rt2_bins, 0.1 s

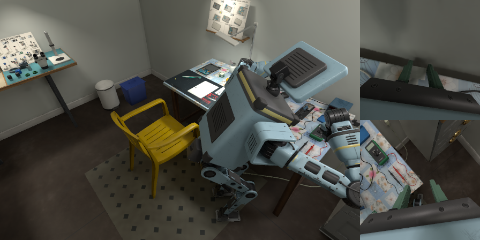R 402 -198 235, 35 7 -94, 19 -98 0, 50. L 547 712 12, 46 41 -79, 65 -76 -1, 37. Base. Camera -306 -849 1035, -3 75 -66, 100 -2 -6

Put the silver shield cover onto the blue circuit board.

0 128 128 128 128 128 128 138 127 128 130 128 128 128 174 128 128 128
